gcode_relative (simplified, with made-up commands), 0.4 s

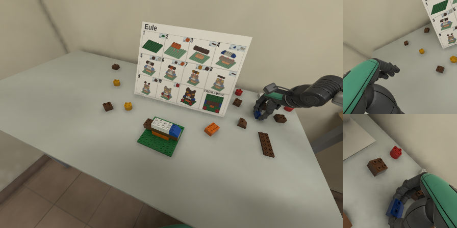R 519 -457 19, 1 0 -100, 94 -35 1, 29, tips 15 22 125, 24 66 126, 6 66 126, -10 40 66, -22 39 59. L 498 299 333, 0 -1 -100, -99 17 0, 96, tips 15 12 123, 21 -106 124, 4 -106 125, -13 -107 122, -28 -104 102. Base. Head -9 29. Camera 222 -14 383, 67 -14 -73, -15 -99 5

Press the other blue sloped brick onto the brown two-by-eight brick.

T1 G91 G1 X-3.7 Y10.0 Z14.7 A0.0 B0.0 C3.3 S10.6
T1 M100 (thumb) 3.9 35.2 -15.3
T1 M100 (index) -3.4 -15.1 -6.9
T1 M100 (middle) -0.9 -14.8 -7.7
T1 M100 (ring) 0.1 -0.4 -2.4
T1 M100 (little) 0.7 0.0 -2.8
